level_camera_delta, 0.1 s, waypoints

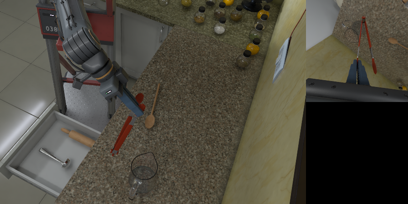R 13 708 460, 58 79 -20, -4 27 96, 4. Camera 1956, 7 82 57, 100 -8 0

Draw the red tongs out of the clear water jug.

R510538517498493519497
